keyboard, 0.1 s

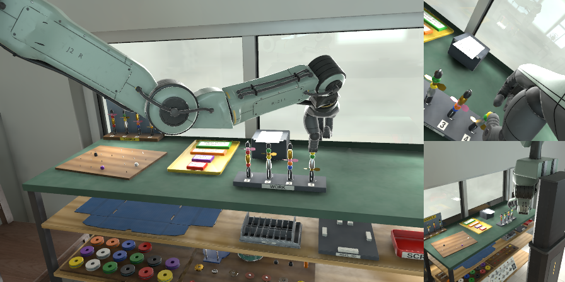R 257 353 914, 1 100 6, 28 -6 96, 6, tips 23 38 129, 24 74 131, 8 52 90, -13 48 79. Base. Camera 466, -2 32 95, 100 6 0

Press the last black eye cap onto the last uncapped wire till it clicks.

> a8 r11 w4
